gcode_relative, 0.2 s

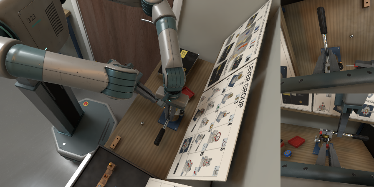R 590 -7 126, 89 -19 -42, -20 -98 0, 9. L 681 -83 127, 9 -9 -99, -97 20 -10, 13. Base. Camera 661 -497 903, -16 54 -83, 96 29 0

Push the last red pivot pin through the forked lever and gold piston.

T1 G91 G1 X23.4 Y-1.5 Z0.9 A0.0 B-1.4 C0.0 S0.3
T2 G91 G1 X0.0 Y0.5 Z0.1 A0.0 B0.0 C0.0 S0.0
